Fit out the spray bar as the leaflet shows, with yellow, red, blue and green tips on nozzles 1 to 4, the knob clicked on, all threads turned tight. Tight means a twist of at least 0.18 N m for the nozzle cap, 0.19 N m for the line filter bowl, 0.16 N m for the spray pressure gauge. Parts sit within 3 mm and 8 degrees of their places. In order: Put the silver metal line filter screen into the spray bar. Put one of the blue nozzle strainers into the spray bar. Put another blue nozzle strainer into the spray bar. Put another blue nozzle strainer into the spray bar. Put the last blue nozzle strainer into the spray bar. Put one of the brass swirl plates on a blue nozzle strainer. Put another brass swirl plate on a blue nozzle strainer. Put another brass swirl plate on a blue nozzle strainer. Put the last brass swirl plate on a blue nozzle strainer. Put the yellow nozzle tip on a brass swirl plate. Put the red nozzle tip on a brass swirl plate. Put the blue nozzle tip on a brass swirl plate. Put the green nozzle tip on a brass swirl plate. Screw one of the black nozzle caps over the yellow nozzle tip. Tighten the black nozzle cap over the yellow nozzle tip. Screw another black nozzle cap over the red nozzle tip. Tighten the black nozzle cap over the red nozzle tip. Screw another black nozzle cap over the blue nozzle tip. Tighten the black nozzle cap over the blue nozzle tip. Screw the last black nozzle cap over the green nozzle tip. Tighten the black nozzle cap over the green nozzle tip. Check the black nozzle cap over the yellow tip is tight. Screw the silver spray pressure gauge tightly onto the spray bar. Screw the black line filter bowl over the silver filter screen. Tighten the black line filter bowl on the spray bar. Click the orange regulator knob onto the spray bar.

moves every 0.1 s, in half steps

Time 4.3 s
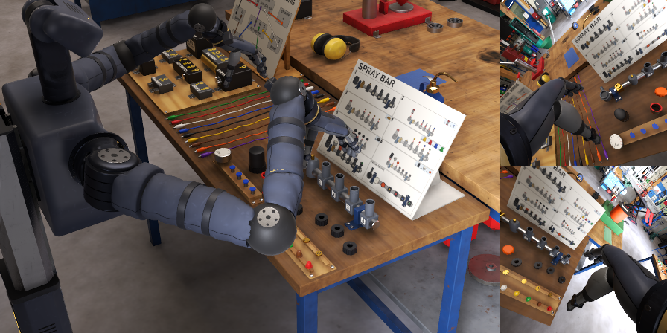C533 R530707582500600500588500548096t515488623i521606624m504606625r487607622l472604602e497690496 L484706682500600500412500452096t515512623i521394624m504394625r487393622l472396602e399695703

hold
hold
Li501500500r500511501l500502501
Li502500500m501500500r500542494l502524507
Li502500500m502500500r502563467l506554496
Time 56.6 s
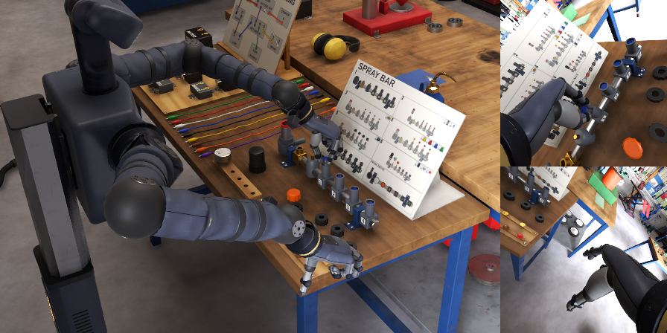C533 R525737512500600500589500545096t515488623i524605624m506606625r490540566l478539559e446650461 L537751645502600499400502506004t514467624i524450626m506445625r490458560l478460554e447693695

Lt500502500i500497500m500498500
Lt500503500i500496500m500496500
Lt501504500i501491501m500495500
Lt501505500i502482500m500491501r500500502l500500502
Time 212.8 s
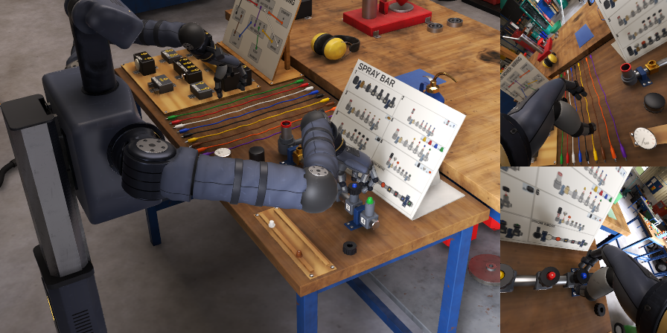C533 R553754616500600500600500510034t514521624i523570625m506570625r490542556l478542551e520697533 L472727708500600500420500440060t515491624i524416625m506415626r490460566l479461560e375680719

R498500499500394500500
R501500498501402503500t500501500r500499502l500500501e494476439
R501500498501408503500t501501500m500501500r500499504l501498504
R503498499502418501500l501499503
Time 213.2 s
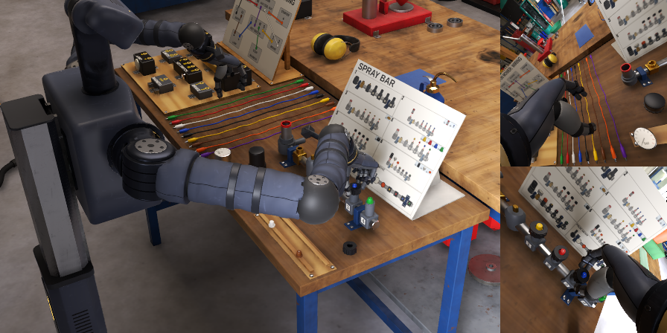C533 R552754615499600499573501569034t514522624i523571625m506570625r490541558l478541553e519693520 L472727708500600500420500440060t515491624i524416625m506415626r490460566l479461560e375680719

R502498501502426501500r500500506
R502498501502428501500l500500502
R502500501502426501500r500500504
R502500501500426500500
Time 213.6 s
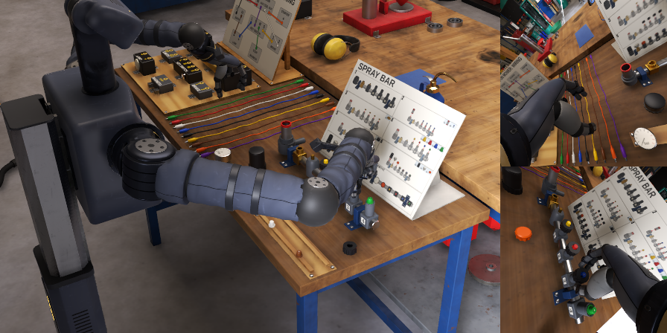C533 R553754615500600499518501598034t514522624i523571625m506571625r490540564l478540557e519694520 L472727708500600500420500440060t515491624i524416625m506415626r490460566l479461560e375680719

R500500500500430500500t501504500i500496500m500496500r500500502l501499503
R498498499502458501500t501505500i500495500m500495500e500524523
R498500499i500495500m500495500
R500500500500502500500t500499500i500499500m500495500
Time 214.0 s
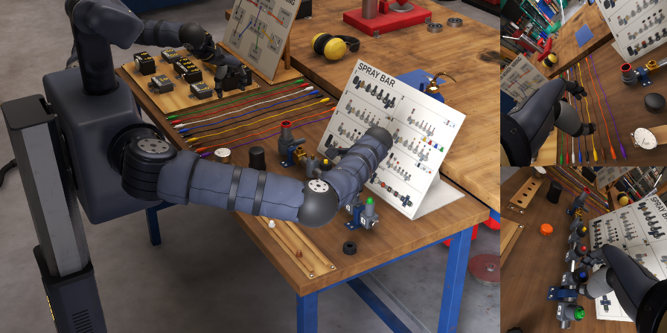C533 R553754615500600500486500599029t515524625i524568626m506567625r490540566l479539559e519698525 L473727708500600500420500440060t515491624i524416625m506415626r490460566l479461560e375681719

R500500500500510500500t500506499i500497499m500498499r500500499
R500502500498534499500t501514497i499494498m500496498r500500497l500500498
R501502498498562499500
R499500497500574500500r500500497l501500497
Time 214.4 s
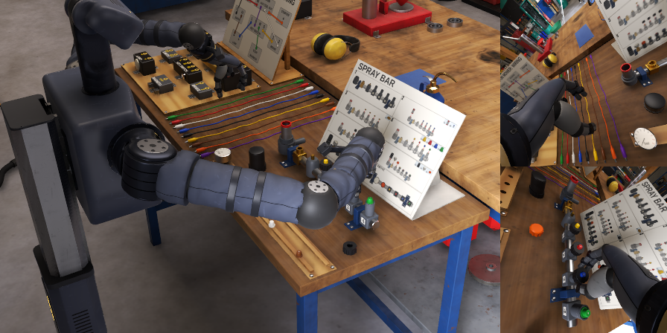C533 R553754615500600499511501599027t514525624i524567625m506566625r490540564l479539558e518697521 L472727708500600500420500440060t515491624i524416625m506415626r490460566l479461560e375681719

R498500499503574499500t502513497i499494499m500495498r500500497
R499500502500574500500t503514496i499492498m500493497r500500497l501501498
R499500502500574500500t503516496i499491498m500492497r500500497l500500498
R499500502500582500500r500500497l500500498
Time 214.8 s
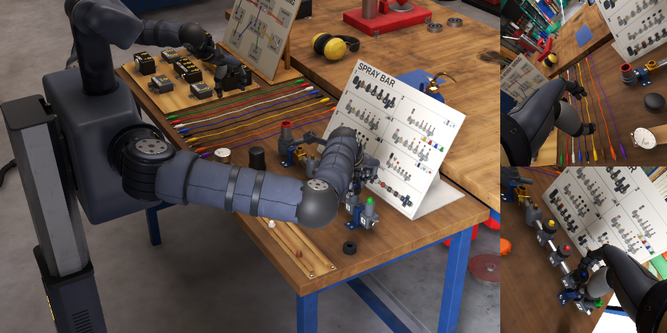C533 R553754615500600499555501583026t514525624i524567625m506566625r490540561l479540555e518694519 L472727708500600500420500440060t515491624i524416625m506415626r490460566l479461560e375681719

R499500502500590500500m500493498l500500498
R499500502500598500500r500501497l500501498
R501500503500606500500
R501500503498612499500
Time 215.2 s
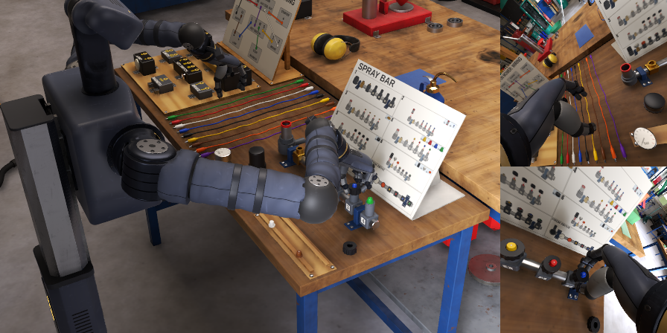C533 R553754615499600501595500530026t514525624i524567625m506566625r491541558l479540553e519698529 L472727708500600500420500440060t515491624i524416625m506415626r490460566l479461560e375681719

R501500503498614499500t505517496r499501499l500501499e498516603
R501500503497614501500
R501500503497614501500t505517496i499493498m500494498e484512607
R499500502497582501500t502508498i499497499m500497499
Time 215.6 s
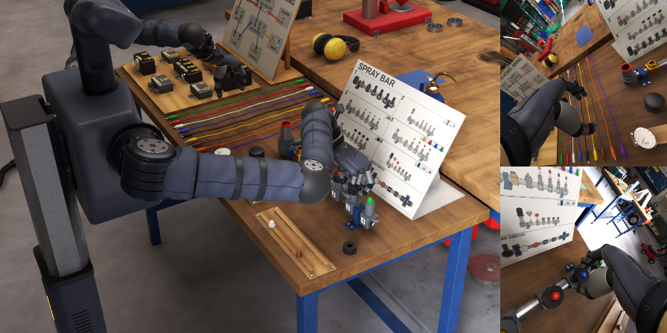C533 R553754615500600501580501441026t513525624i524566625m506566625r490542557l478541552e518702551 L472727708500600500420500440060t515491624i524416625m506415626r490460566l479461560e375681719

Rt500499500i500501500m500501500r501500500e493496532
R502500501500476500500t501498500i500502500m500501500
R502500501500424500500t501497500i500502500m500502500
R498500499499396502500t501498500i500503500m500502500l500499501e516478410
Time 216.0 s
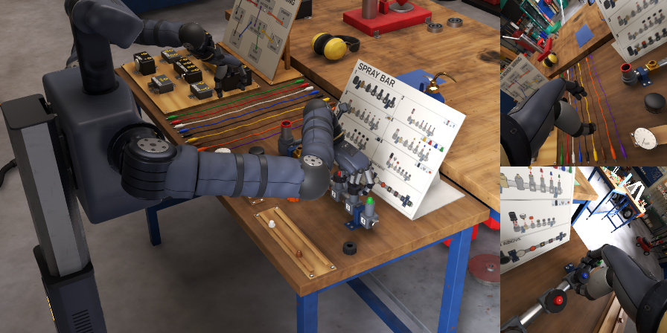C533 R553754616501600501586500450031t513522624i524568625m506568625r491542557l478541552e518701548 L472727708500600500420500440060t515491624i524416625m506415626r490460566l479461560e375680719

R497500497499388502500
R499500497499388502500t500499500
R498500499499388502500t501500500i500501500m500501500r499500503l501499502e496482406
R498500499500392500500i500501500
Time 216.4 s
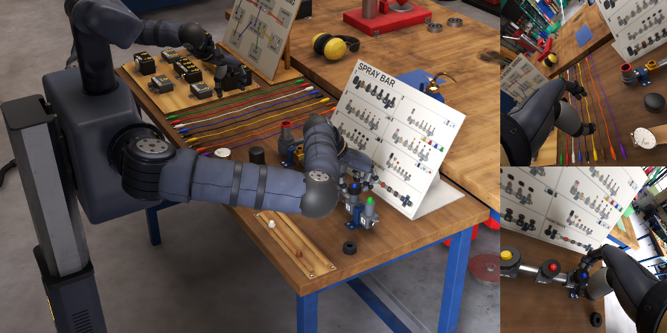C533 R553754616500600499595501530034t514521624i524570625m506570625r491542557l478540553e520696528 L472727708500600500420500440060t515491624i524416625m506415626r490460566l479461560e375680719

R499500497502402501500t501501500m500501500r500499503l501498503e494478439
R499500497501410503500r500500502
R502498501501418503500r500500502l500500502e498482480
R502500501502424501500r500500502l500500502
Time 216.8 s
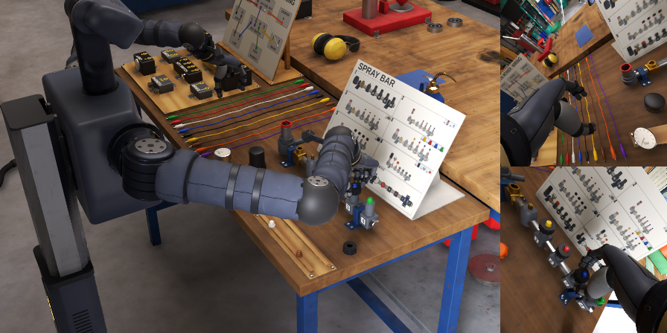C533 R552754615500600498555502583034t515522624i524571625m506571625r490541561l479538556e519692519 L472727708500600500420500440060t515491624i524416625m506415626r490460566l479461560e375680719

R504498499502428501500r500500502
R503500499502428501500r500500502l500500502
R502498501502426501500r500500502
R499498502502430501500t500504500i500496500m500495500r500499503l500501502e502534537
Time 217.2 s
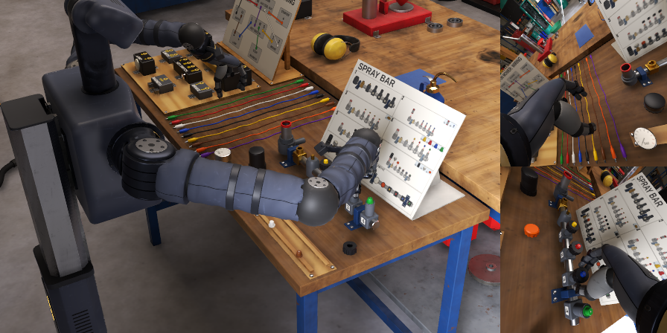C533 R553754615500600499504501600034t515522624i524571625m506571626r490541564l479539558e519695522 L472727708500600500420500440060t515491624i524416625m506415626r490460566l479461560e375680719

R499498502502458501500t500505500i500495500
R498502499500490500500t500505500i500495500m500495500
Rt500499500i499500500m500494500
Rt500502500i500499500m500499500
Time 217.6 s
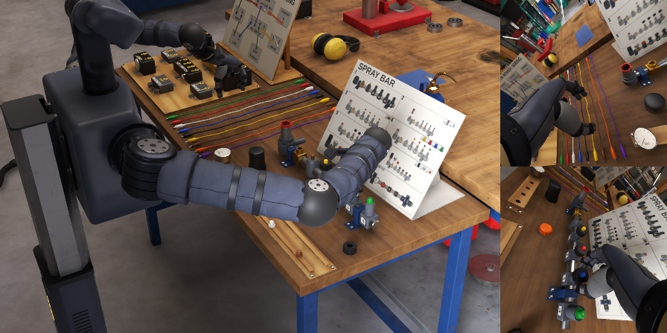C533 R553754615500600500487500599029t514523625i524568626m506566626r490540566l478539560e519698524 L472727708500600500420500440060t515491624i524416625m506415626r490460566l479461560e375681719

Rt501509498i499495499m500496498r500500499l500500499
Rt502516496i499492498m500494496r500500497l501500497
Rt502516496i499492498m500493497
Rt502516496i499491498m500492497r500500497l501500497
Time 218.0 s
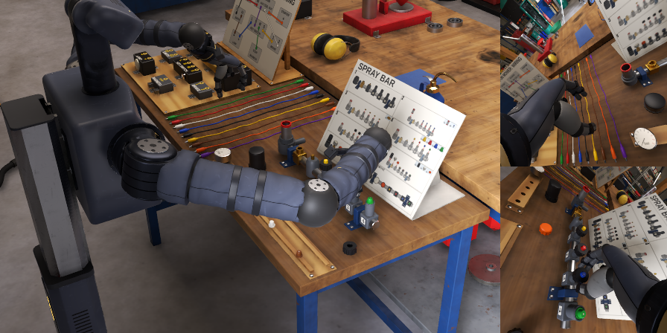C533 R553754615500600500488500599026t515525624i524567625m506566625r491540563l479539557e519698524 L473727708500600500420500440060t515491624i524416625m506415626r490460566l479461560e375681719

R500500500500518500500r500500497
R500500500500548500500l500500498
R501500498500570500500t502517496r500500497l500500498
R498500499500576500500t502518495m500492497l500501498e496492475
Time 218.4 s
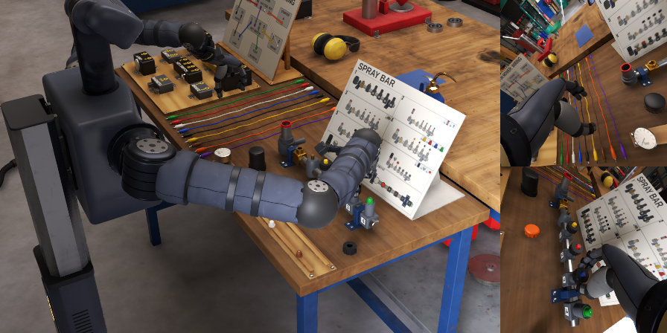C533 R553754615500600499511501599026t514525624i524567626m506566625r491540561l479539555e518695520 L472727708500600500420500440060t515491624i524416625m506415626r490460566l479461560e375681719

R498500499500574500500i499491497r499501497l500501498
R500500500500572500500m499491497l500501498
R499500502500576500500l500501498
R499500502500586500500
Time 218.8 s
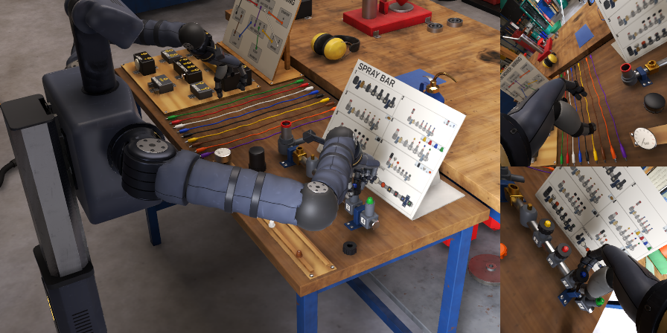C533 R553754615500600499561501579026t514525624i524567625m506566625r490541557l478541552e518696519 L473727708500600500420500440060t515491624i524416625m506415626r490460566l479461560e375680719

R499500502500594500500t504518496r500501499l500501499
R499500502500604500500e508512568
R499500502500610500500
R499500502498612499500r500502499
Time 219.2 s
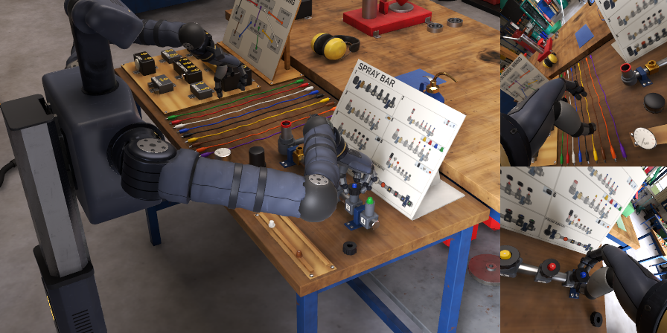C533 R553754615499600501600500509026t514525624i524566625m506565625r490542556l478542551e519699532 L472727708500600500420500440060t515491624i524416625m506415626r490460566l479461560e375680719

R501500503497614501500e495516606
R501500503497614501500
R499500502498602499500t503513497i499494499m500495498e486504597
R499500502498558499500t501504500i500499500m500498500
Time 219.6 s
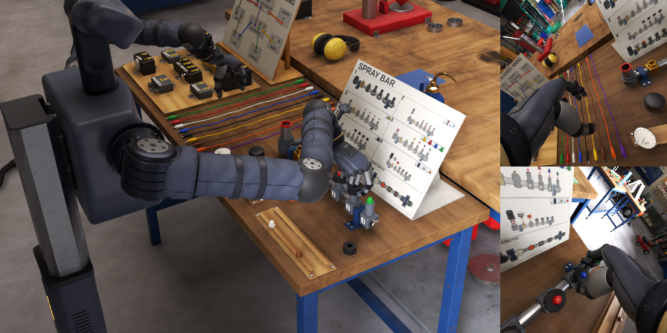C533 R553754615500600501576500435026t513525625i524566625m506565625r490543556l478542551e517702552 L472727708500600500420500440060t515491624i524416625m506415626r490460566l479461560e375680719

R501500503497504501500t501499500i500501500m500501500r500499500
R501500503499448502500t501498500i500502500m500502500
R500500500501408503500t501497500i500503500m500503500e517482421
R499500497499390502500
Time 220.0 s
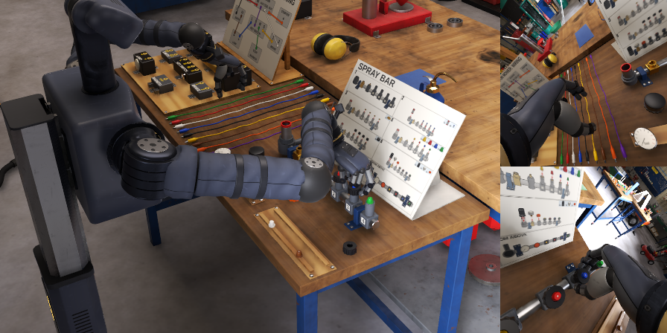C533 R553754616500600500591500459032t514522625i524569625m505569626r490542556l478542551e519700546 L472727708500600500420500440060t515491624i524416625m506415626r490460566l479461560e375680719

R499500497500388500500
R498500499502388501500t501500500m500502500r500500501l500500501e500482403
R498500499501390503500i500501500r500498503l500498504
R500498500502398501500t501501500r500499506l500499503e493480428
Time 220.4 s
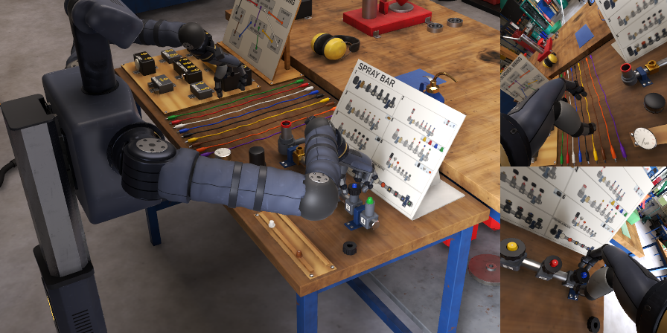C533 R553754615499600499592501539035t514521625i524570625m505571626r490541557l478541552e519696526 L472727708500600500420500440060t515491624i524416625m506415626r490460566l479461560e375680719

R500500500502406501500m501500500r500499504l501498505e495476452
R501500498500414500500l500500503
R503498499502422501500r500500502l500500502
R502498501501426503500i499500500r500500502l500500502
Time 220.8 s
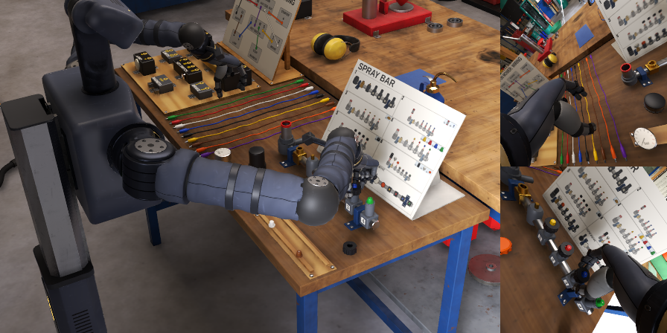C533 R552755615500600499549501587034t514522625i524571625m506571626r490541562l478540557e519693519 L472727708500600500420500440060t515491624i524416625m506415626r490460566l479461560e375680719

R504498501501428503500r500500502
R502498501502426501500r500500502
R502498501502426501500r500500502l501500501
R499498502502442501500t501507500i500495500m500494500r500500502l501499501e500530532
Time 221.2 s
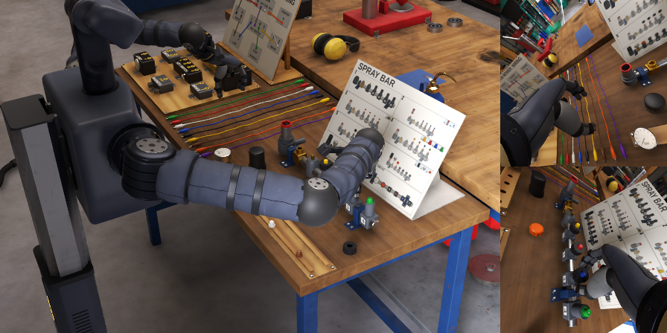C533 R553754615500600499497501600034t514522625i523571625m506571626r490540565l478540559e519696523 L472727708500600500420500440060t515491624i524416625m506415626r490460566l479461560e375680719

hold
R498502499500496500500t500501500i500495500m500494500
R500500500500504500500t500505499i500499500m500497499
R501502498500522500500t501513497i500496499m500495498r500500499l500500499
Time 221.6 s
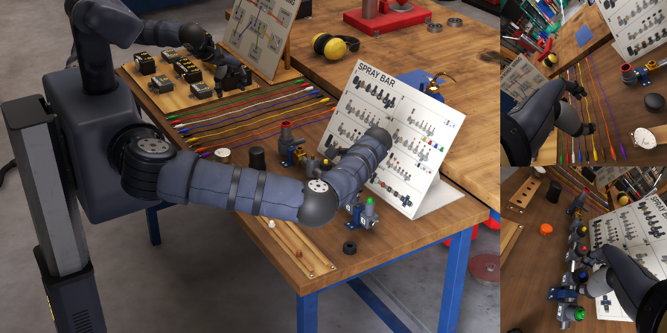C533 R553754615500600500486500599029t515523625i524567626m506567626r490540566l479539559e519698525 L472727708500600500420500440060t515491624i524416625m506415626r490460566l479461560e375680719

R501502498498550499500t502520495i499493498m499492496r500500497l500500497
R499500497498570499500t502521494i499492497m499491496l501500497
R500500500501574498500i499491498r500500497e496488473
R499500502502574501500t503519495m500490497r500500497l501501497
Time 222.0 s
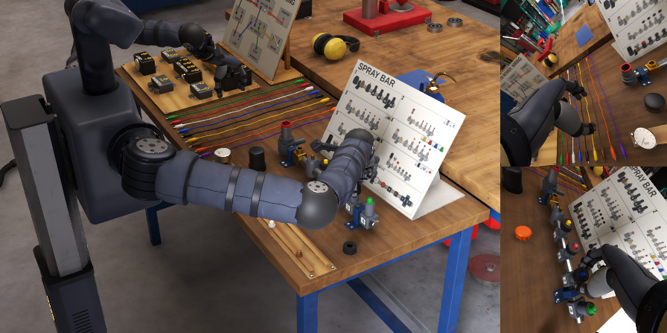C533 R553754615500600499525501597026t514526624i524567625m506566625r490540563l479539557e518696519 L472727708500600500420500440060t515491624i524416625m506415626r490460566l479461560e375680719

R499500502502574501500i498491498
R499500502500578500500r500500497l500500498
R499500502500586500500t504519495r500500497l500500498
R499500502500594500500
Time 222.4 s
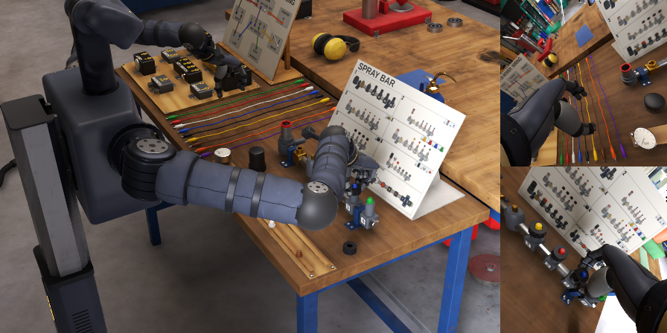C533 R553754615499600500578500562026t514526624i524567625m506566626r491540559l479539553e518697520 L472727708500600500420500440060t515491624i524416625m506415626r490460566l479461560e375681719

R501500503498602499500e508514568
R501500503498610499500r499501498l500501499
R501500503498614499500e502514600
R501500503499614502500
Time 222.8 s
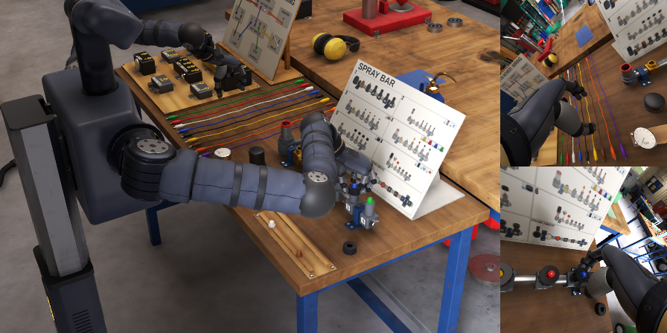C533 R553754615500600501599500488026t514525625i524566625m506566626r490541557l479541552e519700537 L472726708500600500420500440060t515491624i524416625m506415626r490460566l479461560e375680719

R501500503497612501500m500492497r500502499l500501499
R501500503497602501500t503514497i499494499m500494498r500501500
R499500502498558499500t501504499i500499499m500498499l500500501e489506557
R499500502498506499500t501499500i500501500m500501500r500499500l500499501
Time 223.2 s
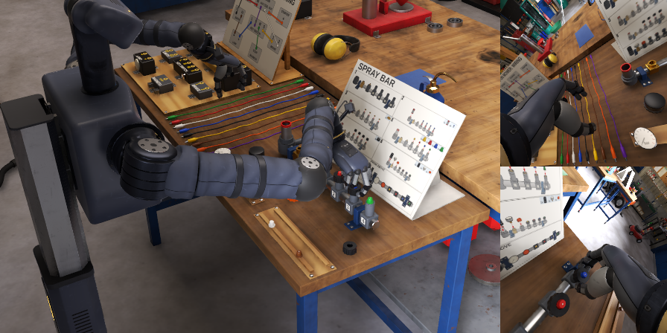C533 R553754615500600501571500430027t512525624i524567625m506567626r490542556l478541551e516704554 L472727708500600500420500440060t515491624i524416625m506415626r490460566l479461560e375680719

R502500501499448502500t502497500i500502500m500501500r500499500
R502500501499408502500t502497500i500503500m500503500e516482417
R499500497499390502500t501497500i500504500m500503500
R497500497499388502500t500498500
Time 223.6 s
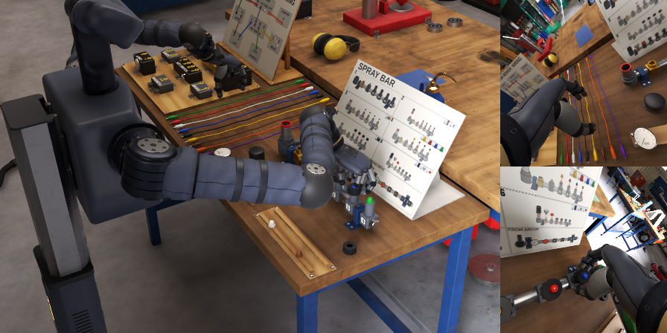C533 R553754616500600500598500478034t514521625i524570625m506570626r490541557l478540552e519701540 L472727708500600500420500440060t515491624i524416625m506415626r490460566l479461560e375680719

R498500499499388502500t500499500i500501500m500502500r500500501l501500501e500480401
R498500499499390502500t500501500r500499502
R498500499502396501500t501502500m501500499r500499506l501499505e493480428
R501500498502404501500r500499504e496472450
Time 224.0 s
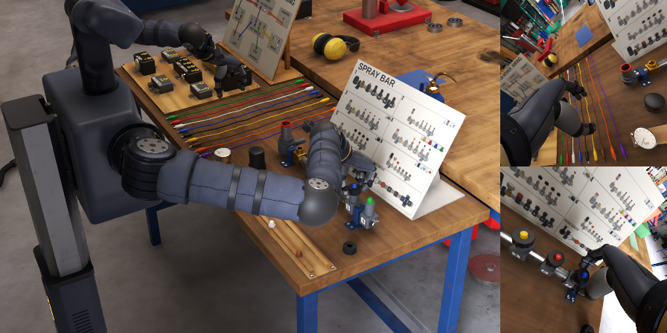C533 R552755615500600499583501556035t514521625i524571625m506572626r490540560l479540554e519697523 L472727708500600500420500440060t515491624i524416625m506415626r490460566l479461560e375680719

R501500498501414503500r500500503
R503498499501422503500r500500502l500500502
R502498501502426501500r500500502l500500502
R503498499502428501500r500500502
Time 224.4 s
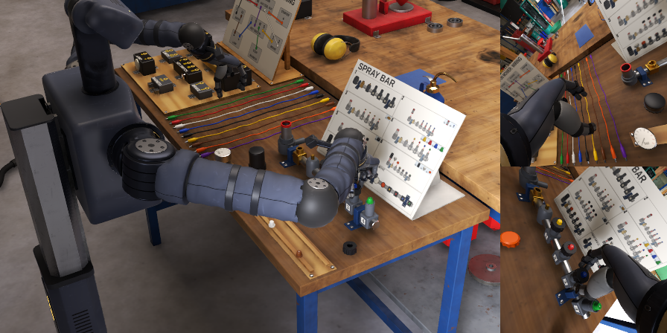C533 R553754615500600499537501593034t515522625i524571625m507571625r490540564l479539558e518694519 L472727708500600500420500440060t515491624i524416625m506415626r490460566l479461560e375680719

R500500500502428501500r500500502l500500501
R502500501502426501500l500500501
R501500503500418500500e502536556
R499500502500404500500
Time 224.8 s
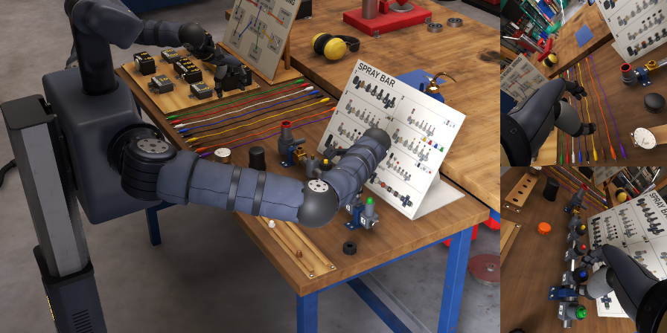C533 R553754615500600499490501599034t515522625i524571625m507571625r490540565l478539559e519699526 L472727708500600500420500440060t515491624i524416625m506415626r490460566l479461560e375680719

R497500501500418500500t500506500i500495500m500495500
R500498500500460500500
R501498498500492500500t500501500i500495500m500495500
R499500497t500503499i500499500m500499500
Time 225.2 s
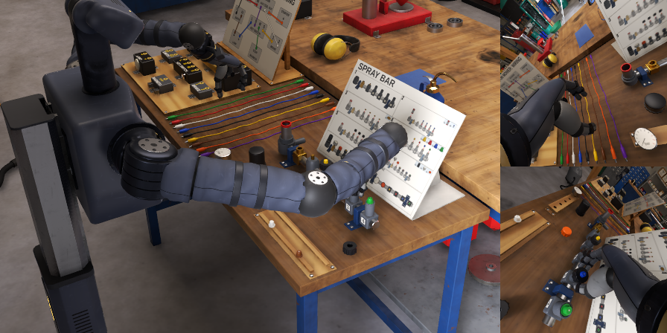C533 R553754615500600500448500585029t515523625i524568626m507567626r490540566l478539559e519701536 L473727708500600500420500440060t515491624i524416625m506415626r490460566l479461560e375681719

Rt500509498i500497499m500497499
Rt501516496i499494498m499494497r500500498l501500497
R500500500t502520495i499491498m499491497r500500497
R500500500500520500500t502523493i498489497m500490496r500500497
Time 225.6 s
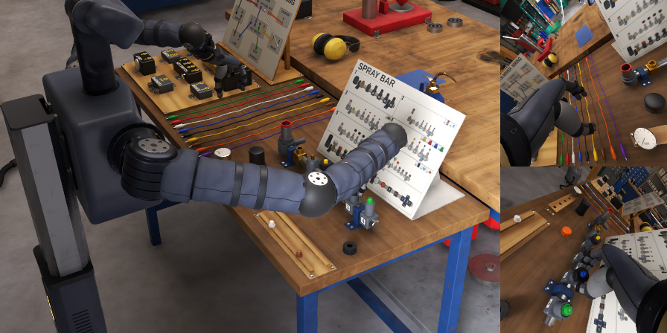C533 R553754615500600500448500586027t515525624i524567625m506567625r490540564l479539557e519701536 L473727708500600500420500440060t515491624i524416625m506415626r490460566l479461560e375681719

R500500500498560499500t502524493m500490496r500500497l501500498
R500500500500588500500i498489497r500500497l500500498
R500500500501588498500r500500497l500500498
R500500500500580500500r500500497l500500498
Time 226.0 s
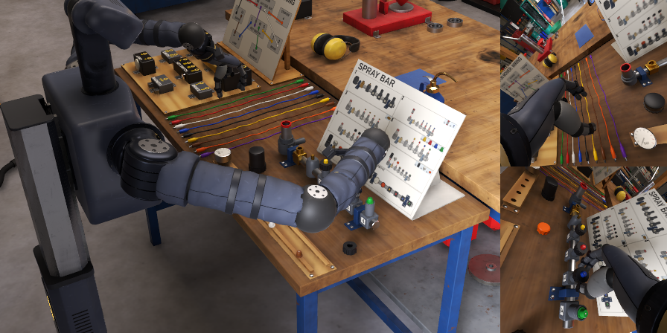C533 R553754615500600499492501600026t515526624i524567625m506566625r490540561l479539555e518700523 L472727708500600500420500440060t515491624i524416625m506415626r490460566l479461560e375681719

R500500500502578501500
R500500500502578501500r500501498l500501498
R499500502500578500500
R499500502500582500500
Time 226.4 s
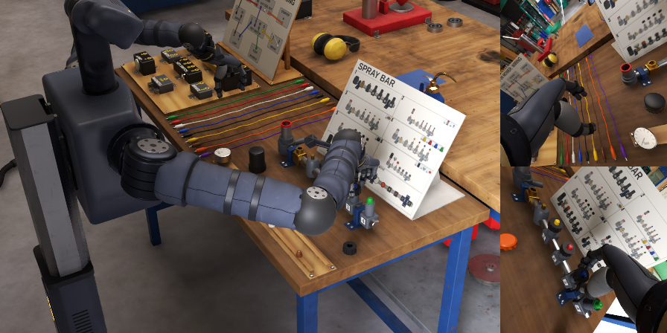C533 R553755615500600500553501585026t514526624i524567625m506566625r490540558l479540552e518698518 L472727708500600500420500440060t515491624i524416625m506415626r490460566l479461560e375681719

R501500503500590500500r499501499l500501499
R502500501500592500500
R502500501498582499500
R501500503498570499500t505523493r500502499l500501499
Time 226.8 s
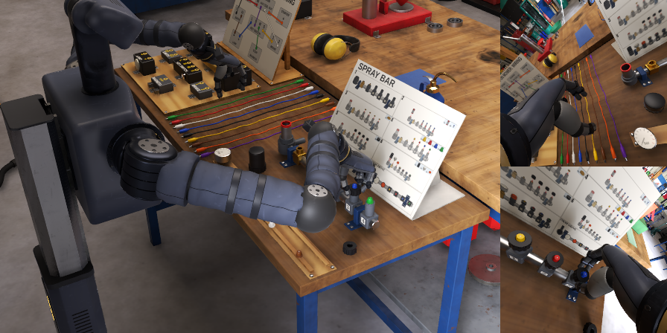C533 R552755615500600501590500543026t513526624i524566625m506567625r490541557l478541552e518701525 L472727708500600500420500440060t515491624i524416625m506415626r490460566l479461560e375681719

R502500501498562499500
R502500501499560502500
R502500501499562502500
R503500499497558501500t509524493m500489496e500502555
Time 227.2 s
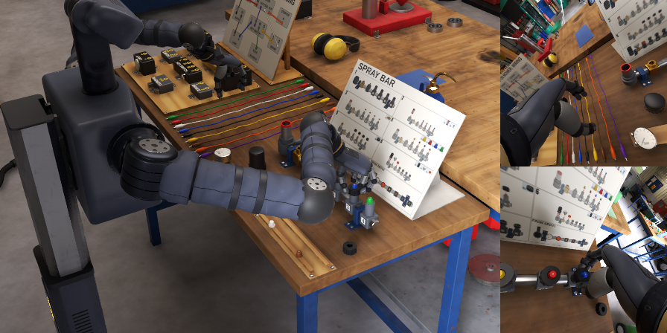C533 R553755615500600501600500493025t510526624i524565625m506567625r490543556l478542551e518704536 L472727708500600500420500440060t515491624i524416625m506415626r490460566l479461560e375681719

R501500498497536501500
Rt512524493
hold
Rt513524493
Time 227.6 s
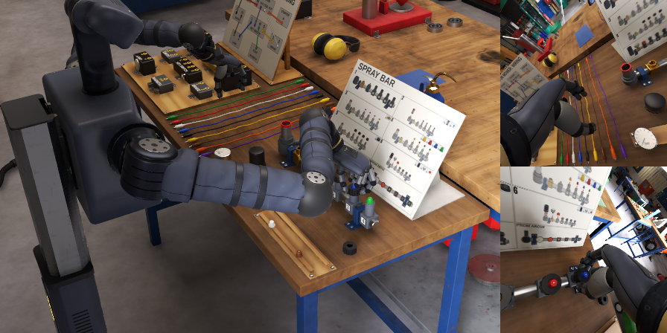C533 R553755616500600501598500478025t510526624i524565625m507567625r490543556l478542551e518704540 L472727708500600500420500440060t515491624i524416625m506415626r490460566l479461560e375681719

R501500498498506499500
R501500498498522499500t514524493
R501500498500538500500
R501500498500546500500
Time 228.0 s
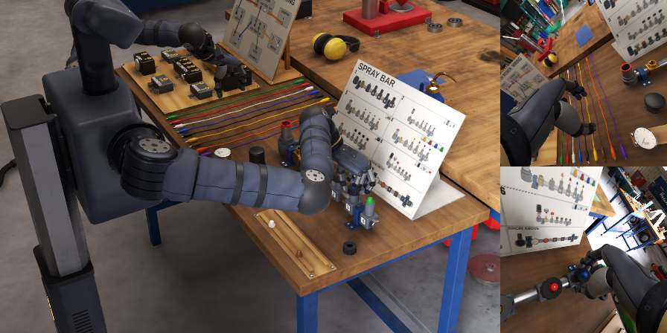C533 R553755616500600500594500465025t512526624i524565625m507567625r490543556l478542551e518705544 L472727708500600500420500440060t515491624i524416625m506415626r490460566l479461560e375681719

R501500498500544500500
R501500498500528500500
Rt514524492i497490497m498487495
hold
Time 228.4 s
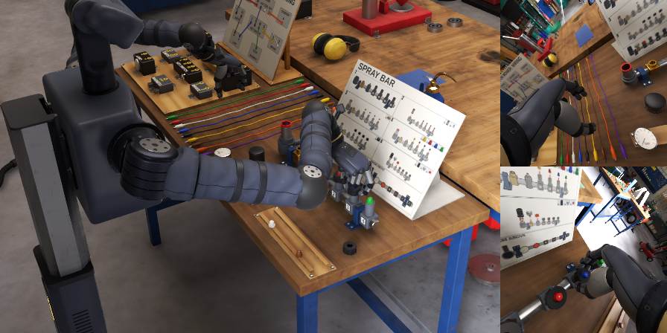C533 R553755616500600501585500447024t518527624i524564625m507568625r490543556l478542551e517706549 L472727708500600500420500440060t515491624i524416625m506415626r490460566l479461560e375681719

Rt507523493
R498498495499506502500t503521493m500487495
R496498494499522502500t495516495m500487495
R494498494500538500500
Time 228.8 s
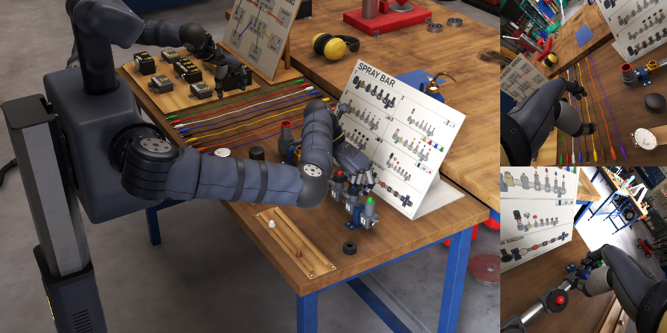C533 R553755616500600501581501441019t525531623i523563625m506567625r490543556l478542551e516706551 L473727708500600500420500440060t515491624i524416625m506415626r490460566l479461560e375681719

R494500494500546500500t494516495e494494536
R492500493497542501500e497482535
R491500490497526501500i499495498e499486521
hold
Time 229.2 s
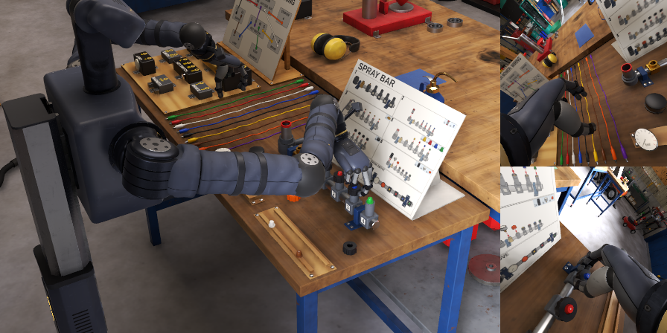C533 R554755616500600501563500422021t519529624i523562624m506568625r490543556l478542551e515704558 L473727709500600500420500440060t515491624i524416625m506415626r490460566l479461560e375680719

hold
R490500492499502502500t499519493
R490500492
R497498497500500500500t498519494
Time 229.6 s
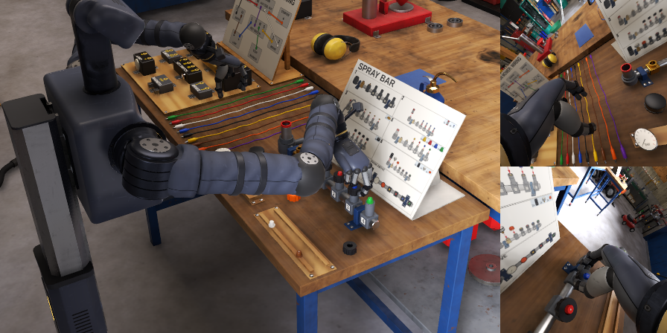C533 R554755616500600501562500421021t519529624i523562624m506568625r490543556l478542551e515704558 L473727708500600500420500440060t515491624i524416625m506415626r490460566l479461560e375680719

hold
hold
Rt498519494i500496499
hold
R499498497500500500500
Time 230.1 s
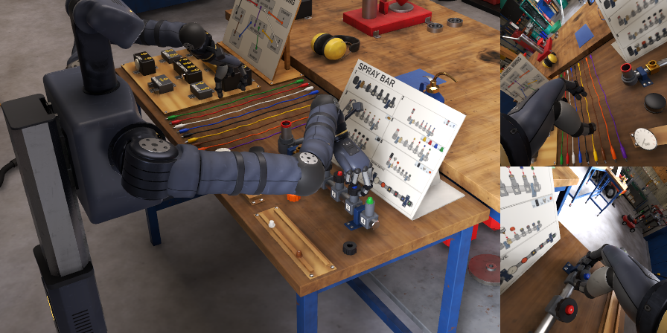C533 R554754616501600501562500421021t517528624i523561624m506568625r490543556l478542551e515704559 L473727708500600500420500440060t515491624i524416625m506415626r490460566l479461560e375680719

hold
R497498497
Rt498519494i499497499m500485494
R499498497
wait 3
